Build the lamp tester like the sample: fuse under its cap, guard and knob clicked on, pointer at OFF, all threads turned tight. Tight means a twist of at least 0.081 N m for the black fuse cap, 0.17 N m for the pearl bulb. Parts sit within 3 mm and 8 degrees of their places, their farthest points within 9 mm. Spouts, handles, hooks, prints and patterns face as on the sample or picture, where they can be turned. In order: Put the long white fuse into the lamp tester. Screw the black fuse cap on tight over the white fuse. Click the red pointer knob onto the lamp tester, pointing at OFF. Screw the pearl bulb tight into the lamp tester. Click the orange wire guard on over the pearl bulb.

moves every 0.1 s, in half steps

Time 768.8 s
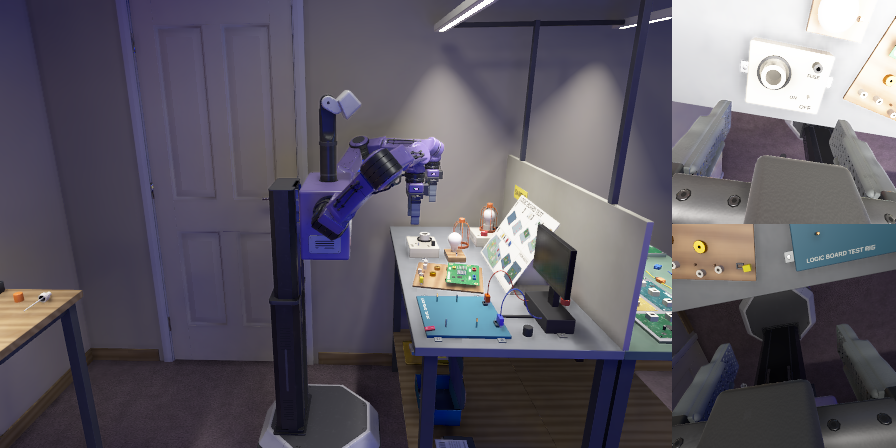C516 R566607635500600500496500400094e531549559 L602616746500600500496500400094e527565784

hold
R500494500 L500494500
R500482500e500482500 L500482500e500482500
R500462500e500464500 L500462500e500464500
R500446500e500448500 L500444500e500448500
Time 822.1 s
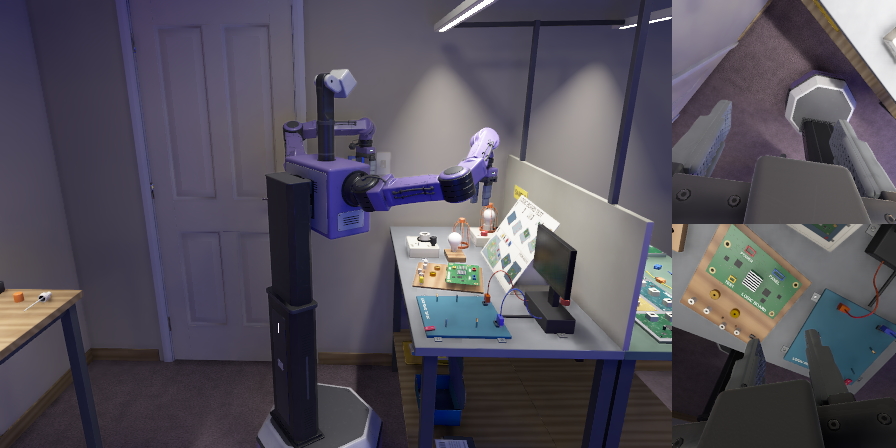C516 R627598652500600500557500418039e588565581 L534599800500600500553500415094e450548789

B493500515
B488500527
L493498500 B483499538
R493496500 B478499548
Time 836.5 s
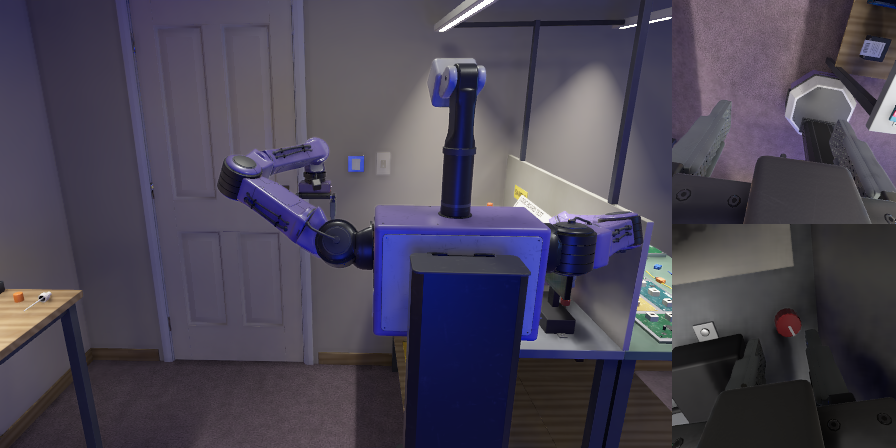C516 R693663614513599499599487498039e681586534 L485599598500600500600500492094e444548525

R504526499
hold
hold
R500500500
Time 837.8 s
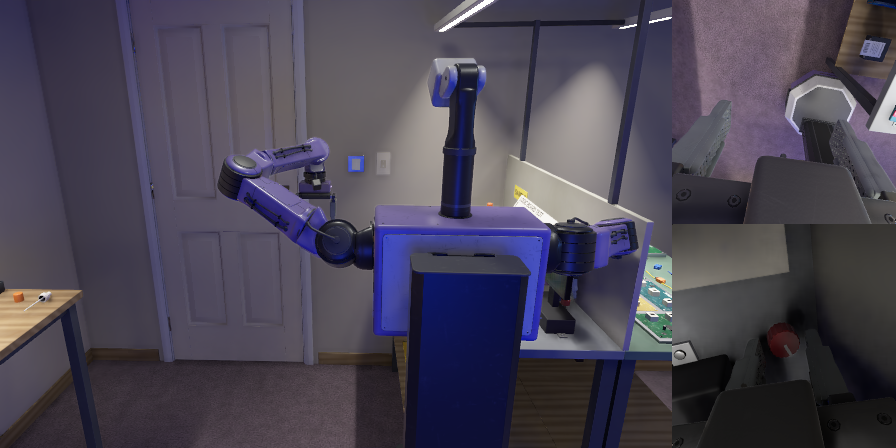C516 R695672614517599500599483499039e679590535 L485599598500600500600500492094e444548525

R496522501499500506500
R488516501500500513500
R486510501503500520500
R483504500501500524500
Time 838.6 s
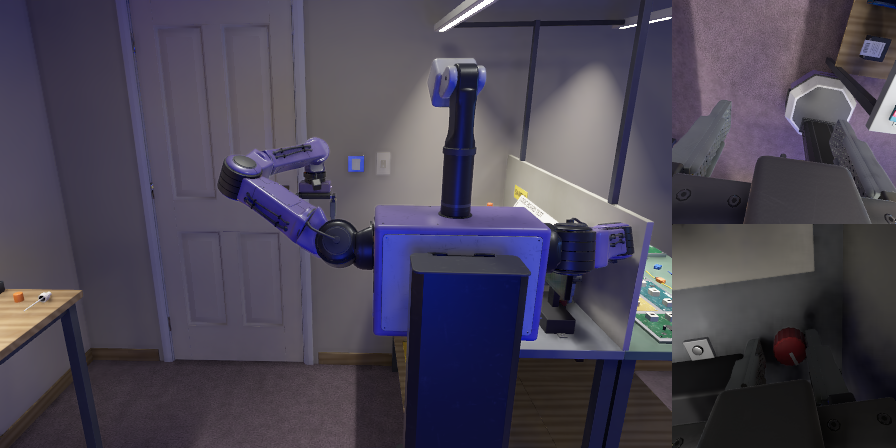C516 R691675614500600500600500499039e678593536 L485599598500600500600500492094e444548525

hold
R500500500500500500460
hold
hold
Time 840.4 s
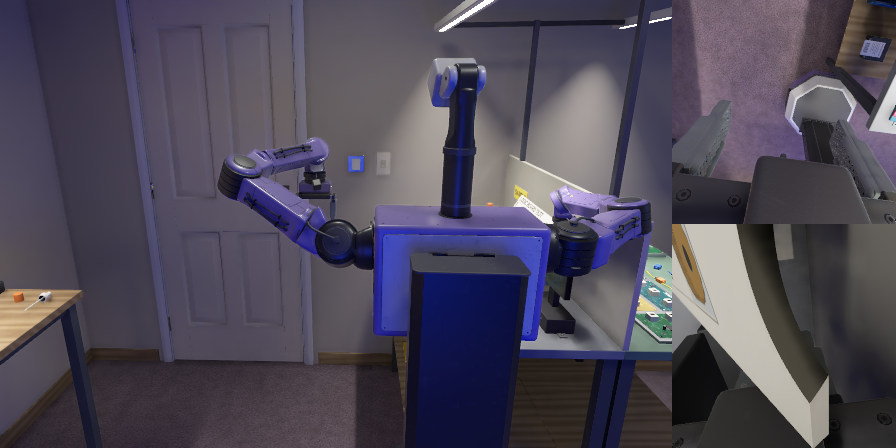C516 R689638615510599500599490499028e683575531 L485599598500600500600500492094e444548525

R486382498500500510500
R488378497499500508500
R489372496500500510500
R488372494
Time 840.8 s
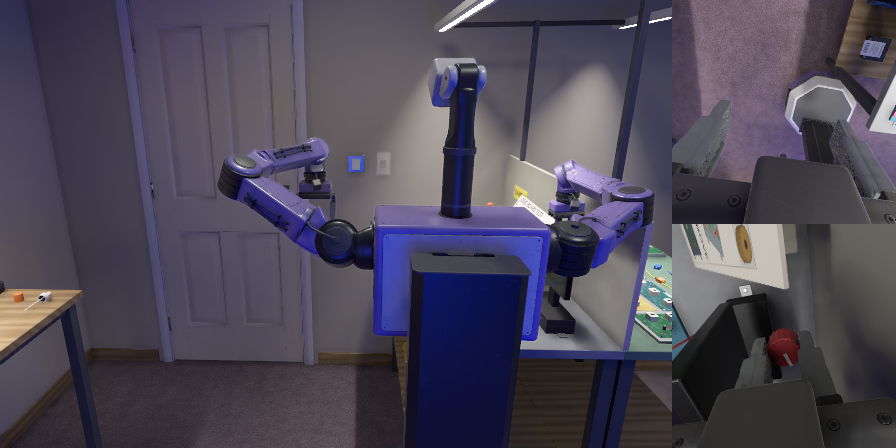C516 R687618614505600500600495499028e683568531 L485599598500600500600500492094e444548525

R484382489500496507500
R473398480499488506500
R450422463499474506500
R425444446498458504500
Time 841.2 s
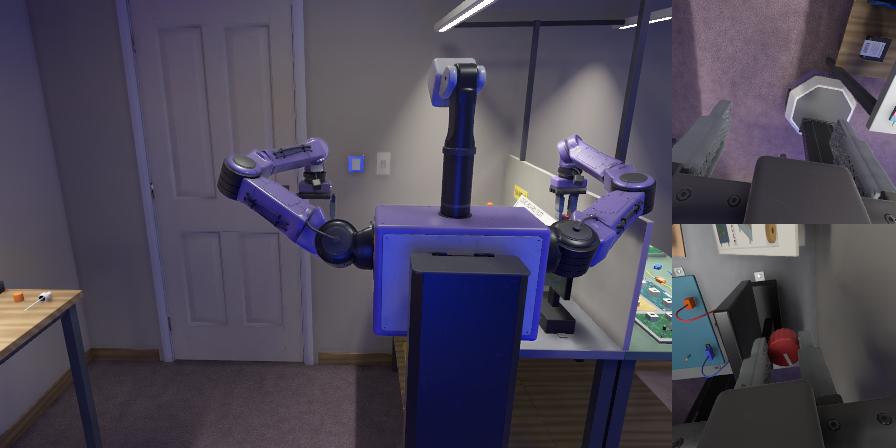C516 R683599612501600500600499505028e682560529 L485599598500600500600500492094e444548525

R406466430500446503500
R397482422498440501500
R393494420498438501500
R391500421498438501500
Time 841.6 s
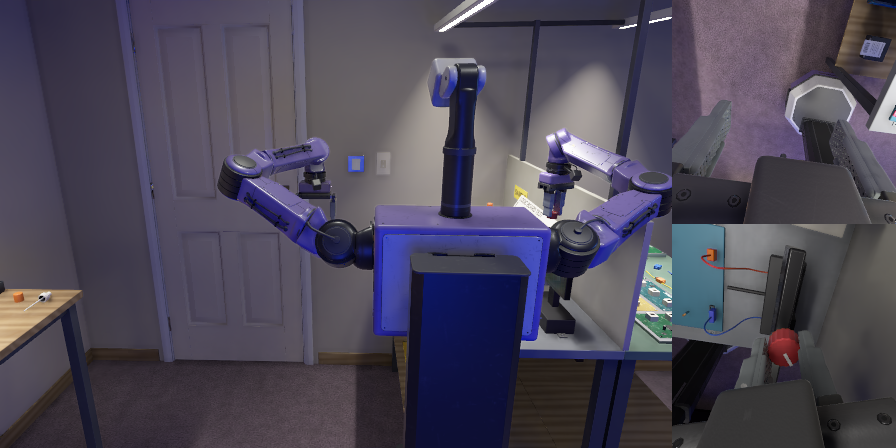C516 R668594601501600501594499533028e687559520 L485599598500600500600500492094e444548525

R398504426498440501500
R407502432498446501500
R431502447498458501500
R453502463498472501500
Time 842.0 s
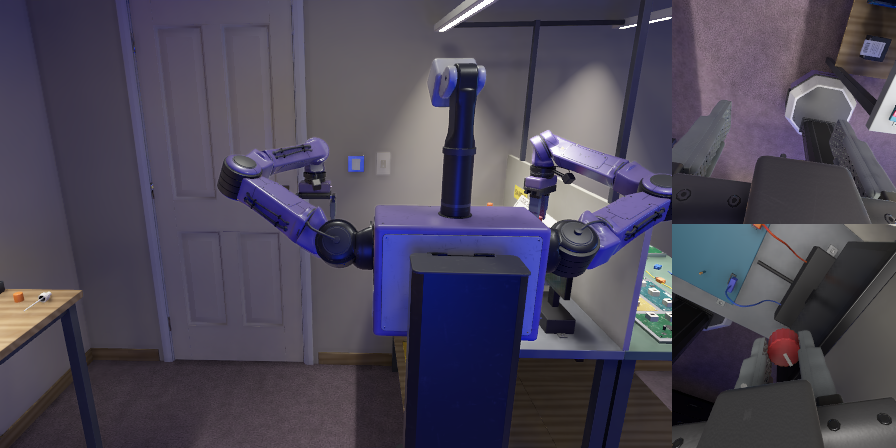C516 R650594588501600501576499565028e689559516 L485599598500600500600500492094e444548525

R476502481498484501500
hold
hold
hold
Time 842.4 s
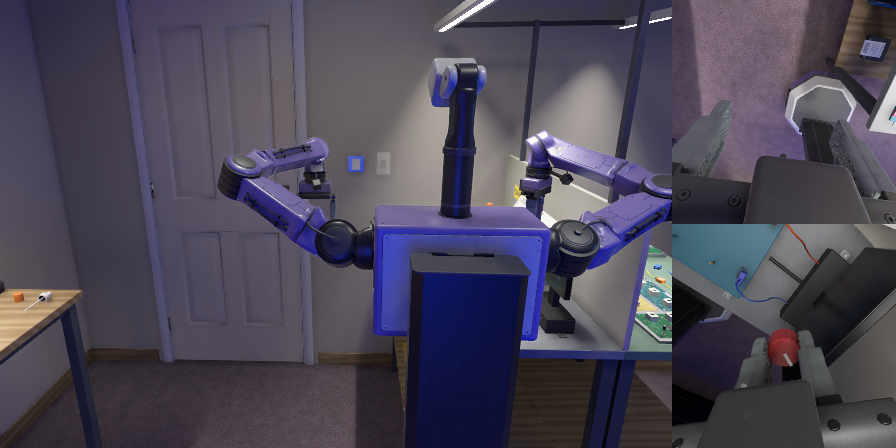C516 R647595585500600500572500570028e689559515 L485599598500600500600500492094e444548525

hold
hold
B499500504
B497500510
B495500518
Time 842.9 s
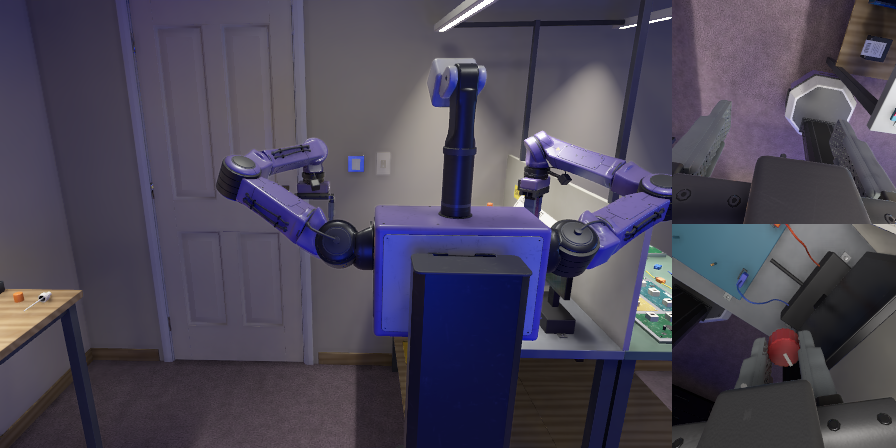C516 R646595586500600500571500571028e689559516 L484599597500600500600500493094e444548523

B493500525
R496498498 B491500532
L496500498 B489500539
L498500497 B488499545
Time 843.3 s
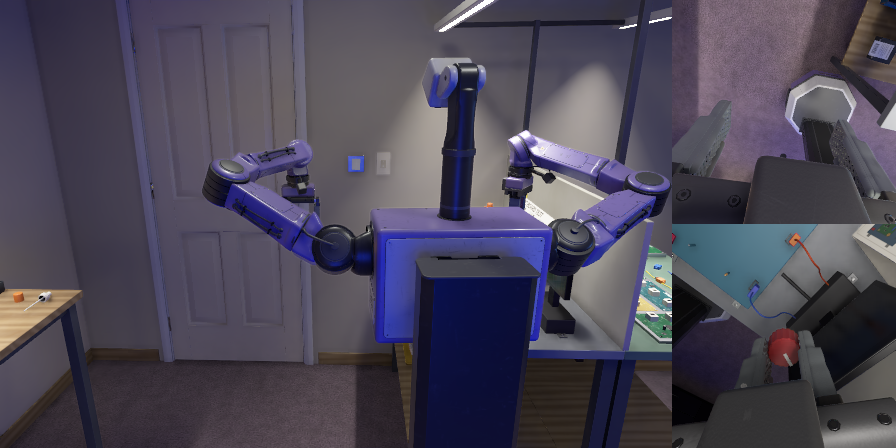C516 R634595590500600500563500577028e685559524 L471599584500600500600500504094e440548509

R497500500 B486499552
B484499557
B482499562
L498498497 B481499567
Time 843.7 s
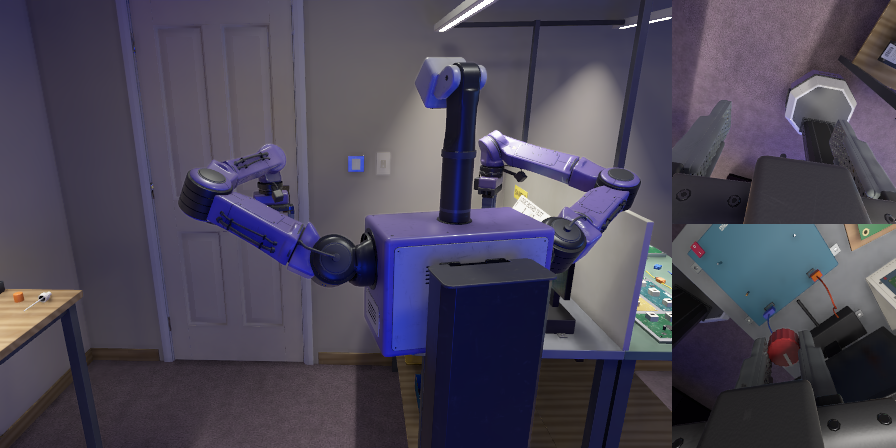C516 R613595593500600500549500587028e675559536 L454599560500600500598500520094e436548482

R499498498 B480499573
B479498577
B478498581
B477498583
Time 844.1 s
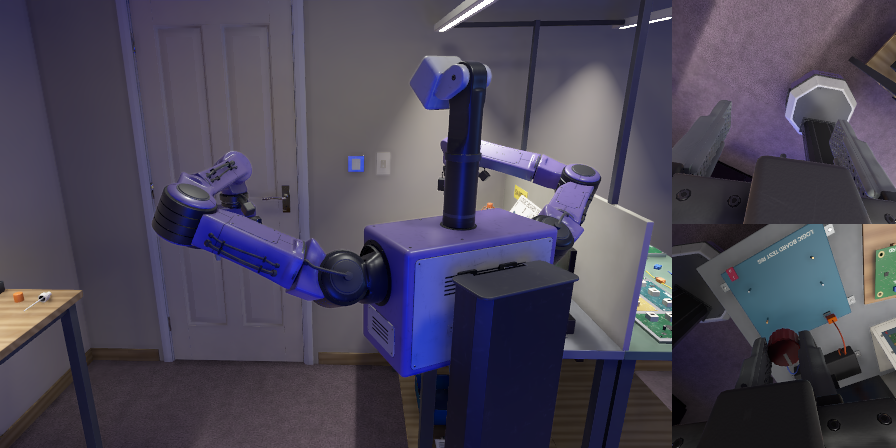C516 R585595593500600500529500596028e659559551 L437599525500600500591500542094e437548446

B476498584
B476498587
L503498498 B476498588
B475498589
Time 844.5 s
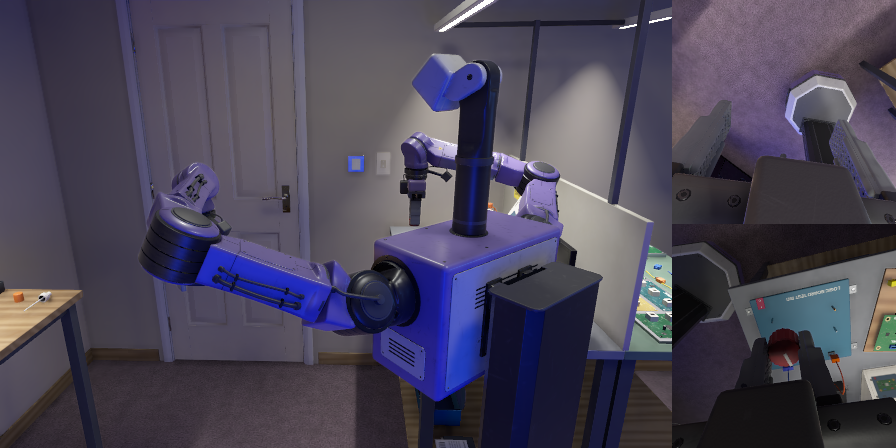C516 R556595584500600500504500600028e637559562 L429599482500600500578500563094e448548406

B475498589
B476498589
B476497588
B476498585
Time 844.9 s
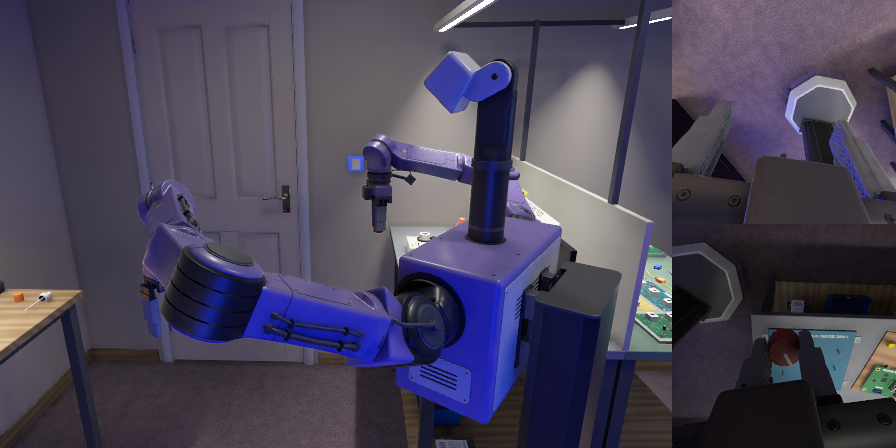C516 R531595571500600500482500598028e613559568 L431599443500600500562500579094e470548368

B477498582
B478498578
B479498577
B480498571
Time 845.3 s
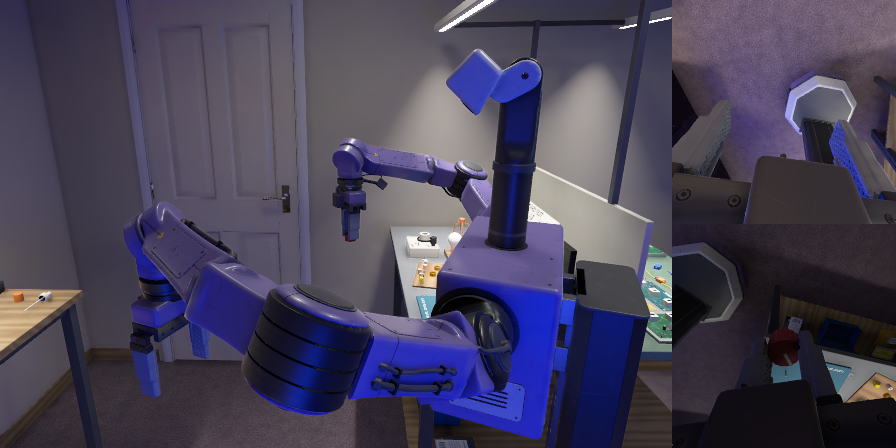C516 R509595549500600500457500590028e591559568 L444599400500600500540500592094e497548341

B482498567
R501500502 B483498562
L500500503 B485498556
B486498550
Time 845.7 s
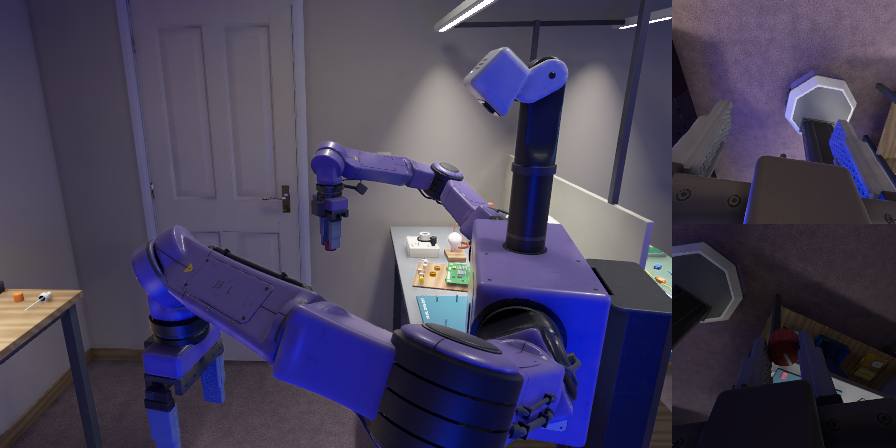C516 R498595534500600500444500583028e574559564 L457599376500600500525500597094e522548324

B488498544
L500500503 B490499537
R501500502 B492499530
B494499524
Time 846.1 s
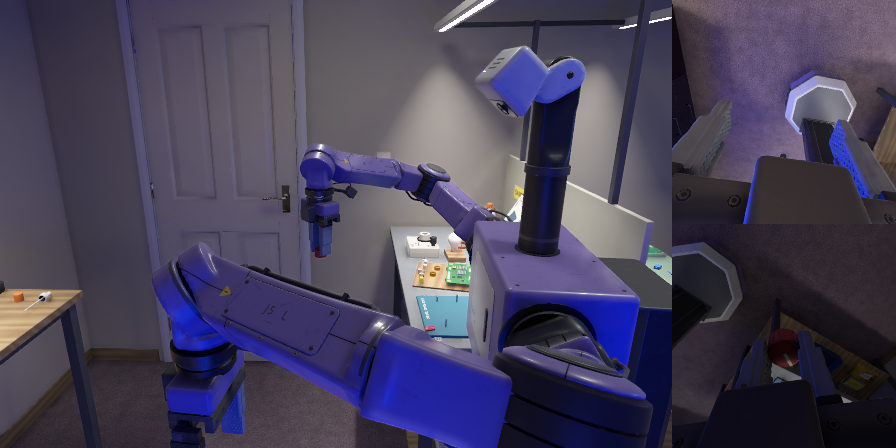C516 R491595521500600500434500575028e564559560 L469599360500600500513500599094e539548316

L498500504 B496499518
R501500504 B498499510
B500499503
B504499498
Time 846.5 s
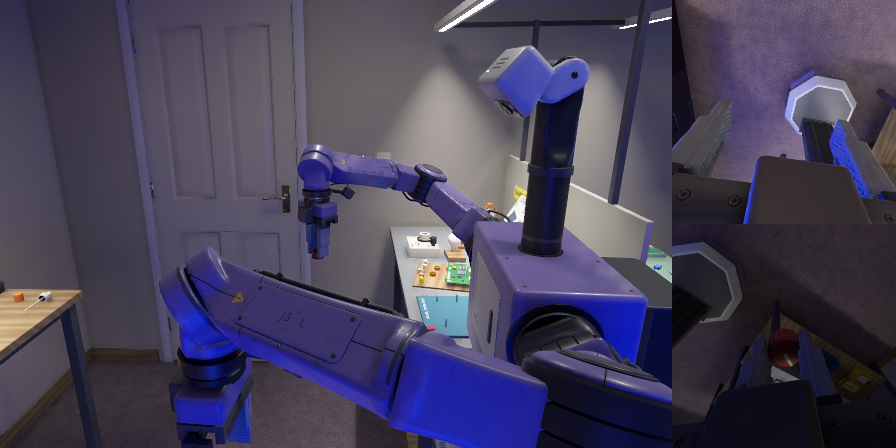C516 R490595519500600500433500574028e561559559 L471599358500600500512500599094e543548314

B509499493
B515499489
B520499486
B525499483
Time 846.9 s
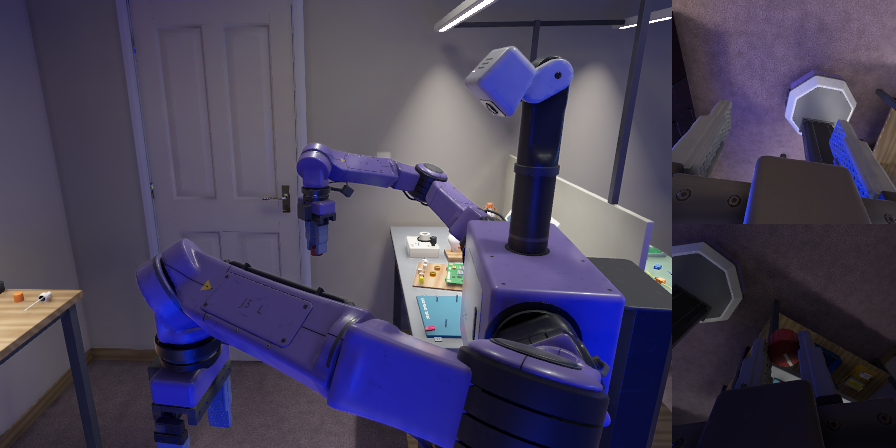C516 R489594526500600500437500577028e562559561 L461599365500600500517500599094e533548318

B530499480
L497500502 B535499476
B540499473
B544499468
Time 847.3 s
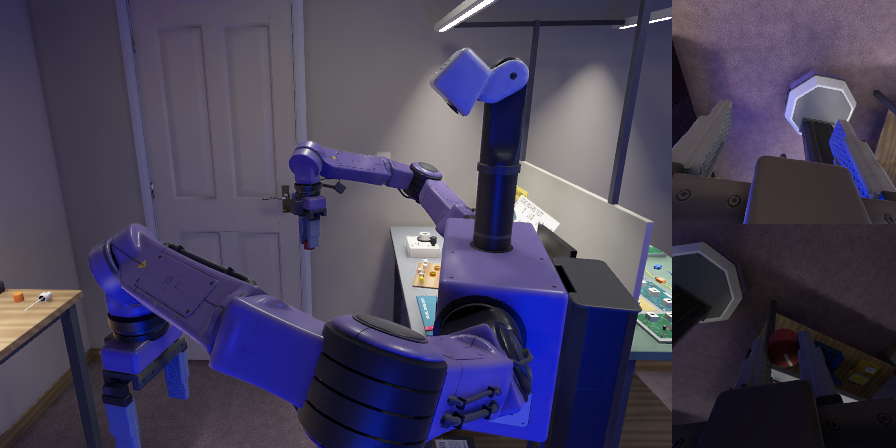C516 R483594538500600500444500583028e559559566 L441599380500600500525500597094e510547326

B548498463
R500502503 B552498459
L500500503 B555498456
B559498453
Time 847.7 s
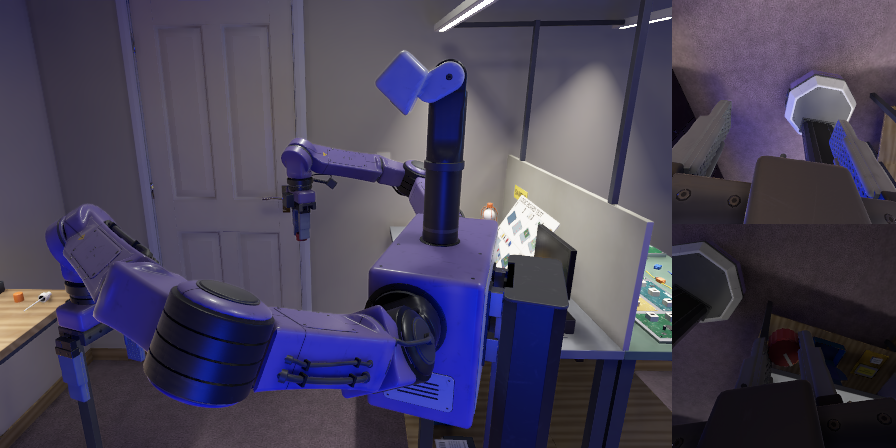C516 R477595556500600500456500590028e556559574 L414599406500600500538500592094e476547342

L500500503 B562498448
B566497444
B568497441
B571497438
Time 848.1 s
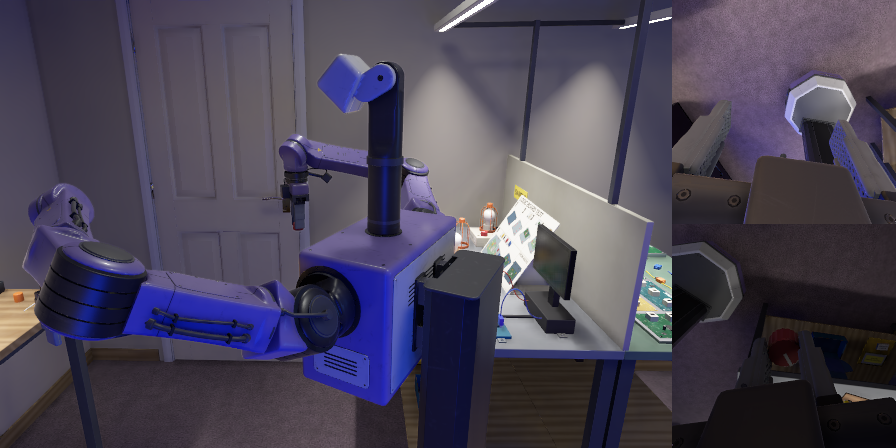C516 R473594577500600500469500595028e554559584 L389599438500600500551500586094e437547369

B573497437
B575496432
B576496430
B578495430
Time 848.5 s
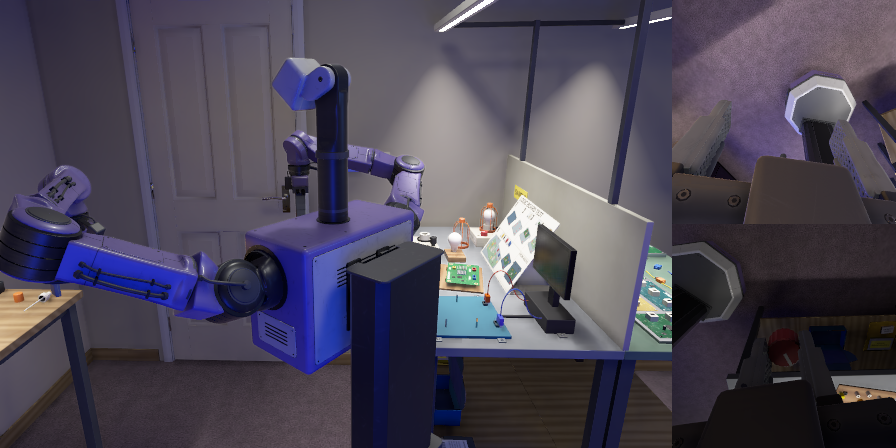C516 R473595608500600500490500600028e554559596 L361599490500600500568500573094e398547407

B579495429
B579495428
L502500503 B579495429
B579495429
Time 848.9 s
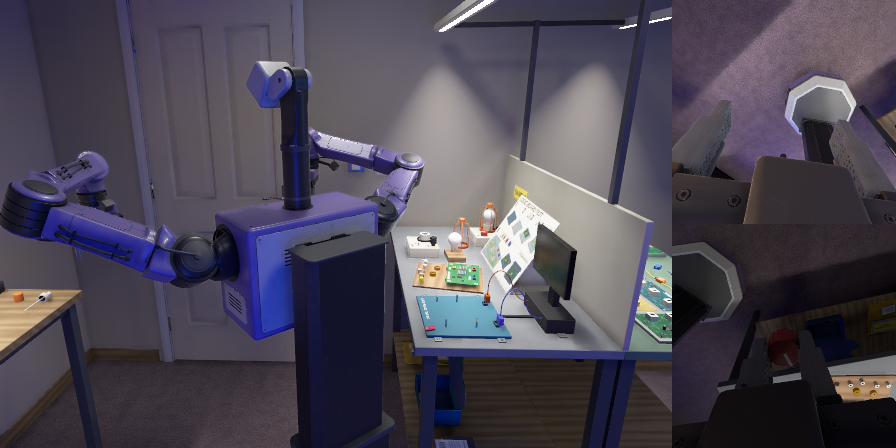C516 R478595633500600500508500600028e557559609 L347599537500600500580500560094e365547455

B579495429
B578495430
B577495431
L503498500 B575495432
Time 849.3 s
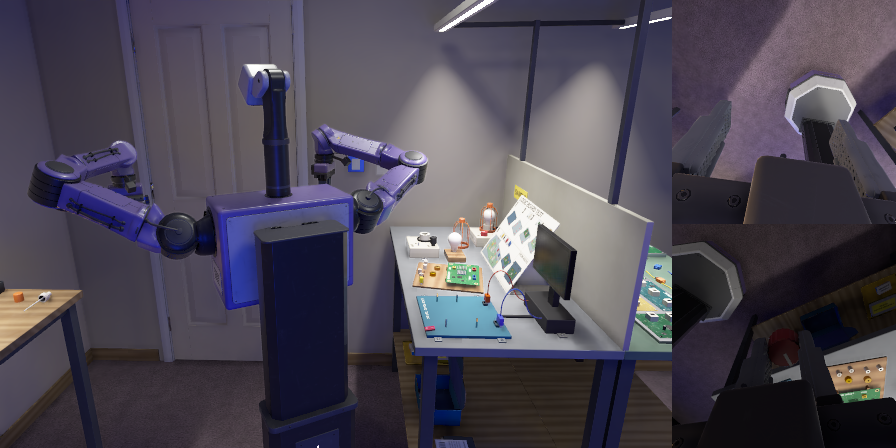C516 R492595663500600500530500595028e562559620 L342599599500600500592500540094e343547509

R504500499 B573495435
B571495437
B569495439
B566496442
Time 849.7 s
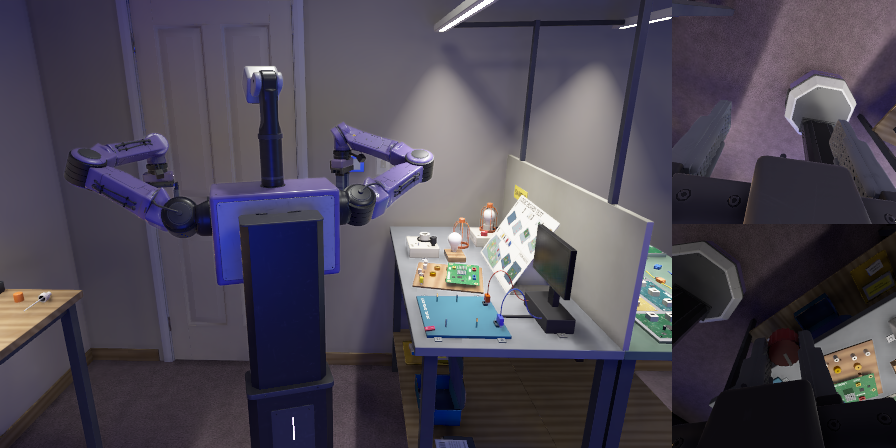C516 R508595684500600500548500588028e569559629 L349599649500600500598500522094e333547561

B563496446
B559496450
R500498497 B556497452
B552497458
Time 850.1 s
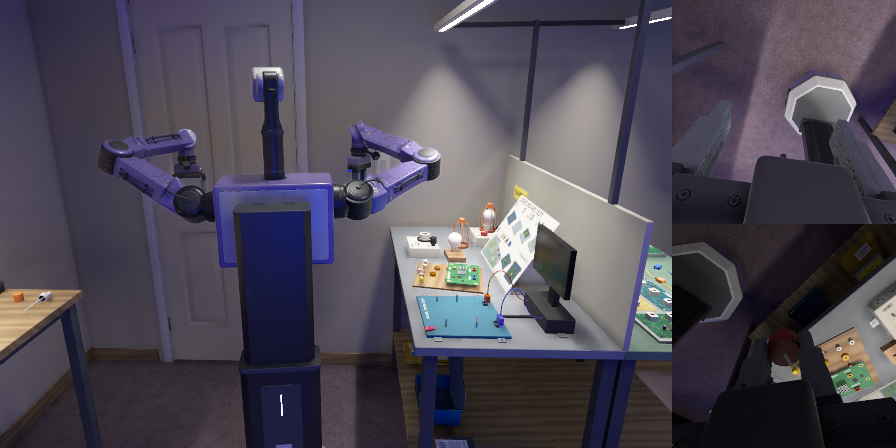C516 R524595700500600500560500580028e575560636 L362599689500600500600500507094e332547606

L499498496 B548498461
B543498464
B539498469
B535499473
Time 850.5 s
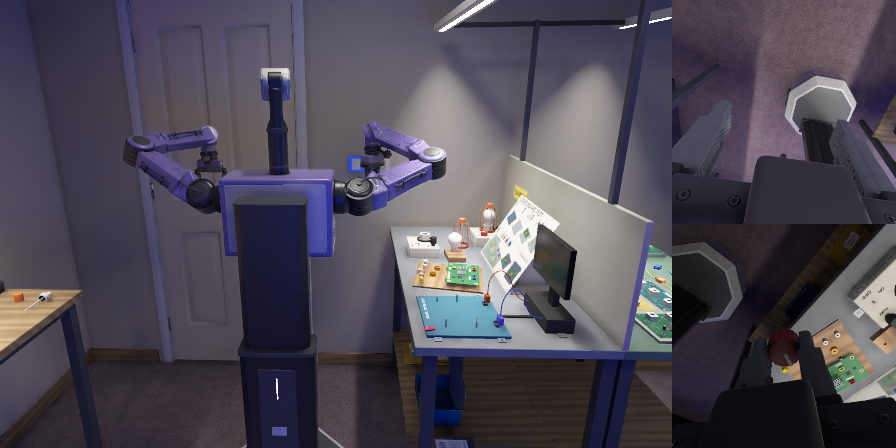C516 R537595709500600500569500572028e581559640 L375599717500600500600500496094e336547639

R499498498 B530499479
B525499483
L496500495 B519499485
R498498497 B514500490
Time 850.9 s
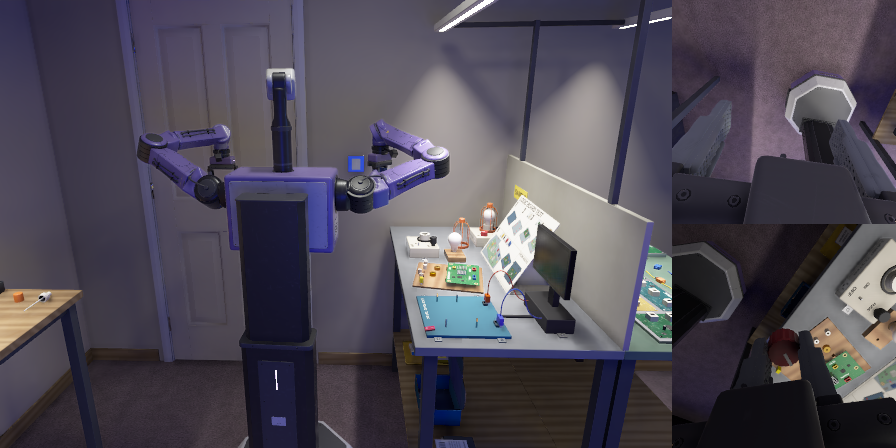C516 R544595714500600500573500569028e584559643 L382599730500600500600500490094e340547657

L498498494 B509500494
B505500496
B506500495
B515499490
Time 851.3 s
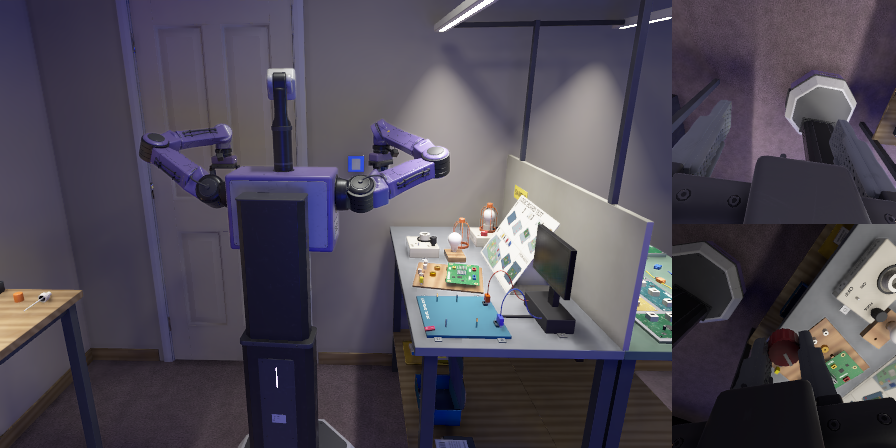C516 R545595716500600500574500568028e585559645 L383599733500600500599500489094e340547661

B529499485
B542499483
B552499483
B560499477
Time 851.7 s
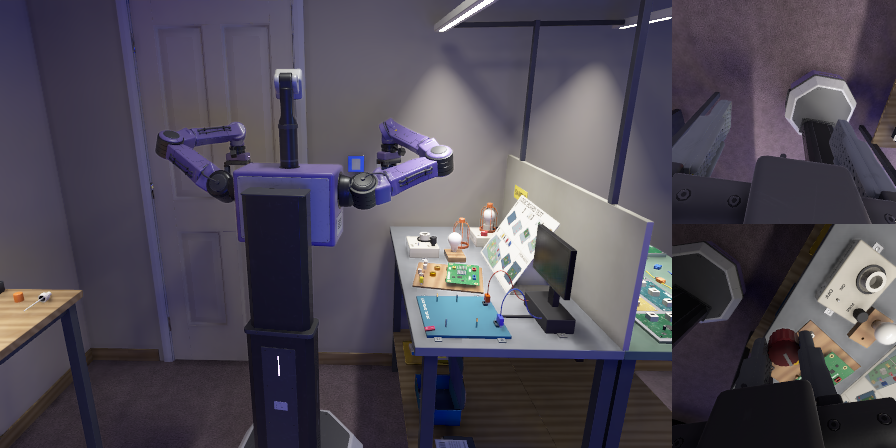C516 R555595727500600500578500562028e589559652 L395599757500600500598500482094e346547683

L501502504 B565499474
B568499471
B567499470
R503500498 B563499471
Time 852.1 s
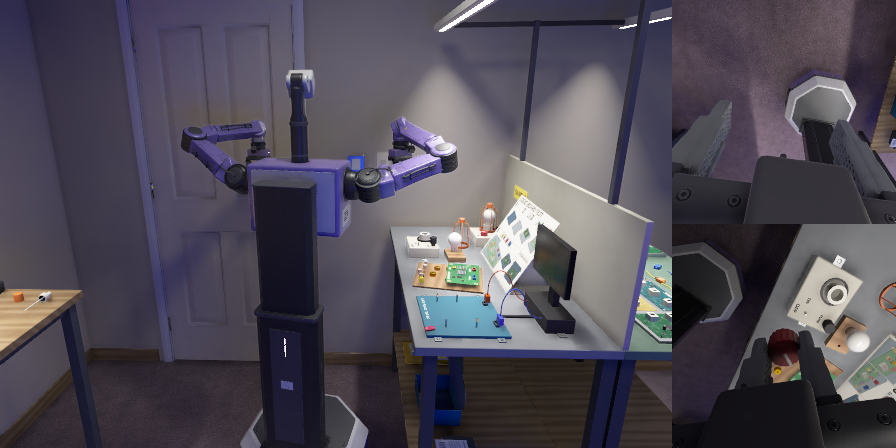C516 R569595746500600500583500555028e597559668 L413599789500600500597500474094e358547720

B557499474
R499498496 B548500478
B537500483
R495496494 L494496492 B524500488
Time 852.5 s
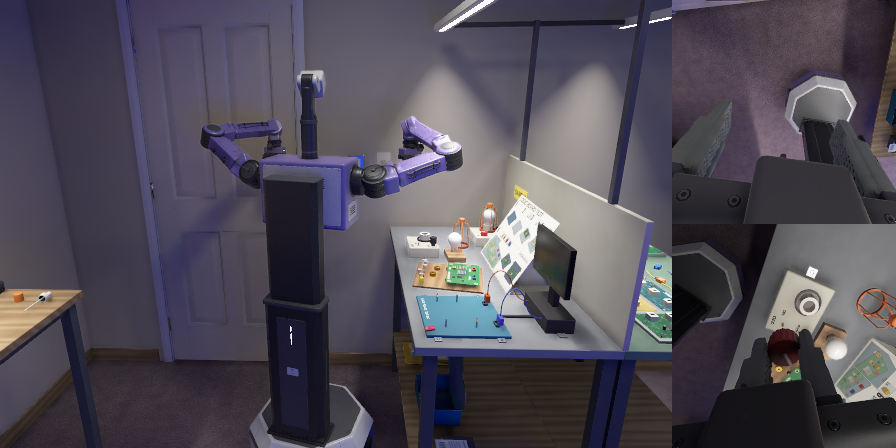C516 R581595758500600500586500550028e604559679 L427599810500600499595500468094e368547746

B511500493
hold
R497496492
hold
